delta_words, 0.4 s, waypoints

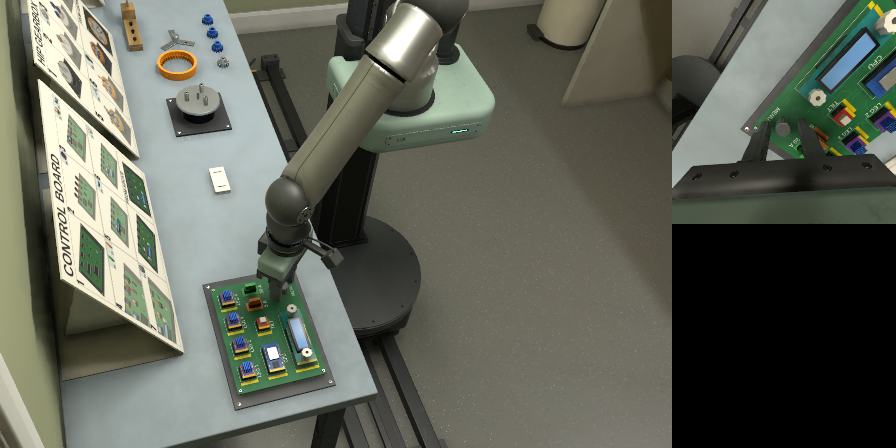R 25 1051 746, 0 100 0, -44 0 -90, 36. Base. Camera 1087, 9 76 65, 99 -11 0

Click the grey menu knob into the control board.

R up 59 B500500500
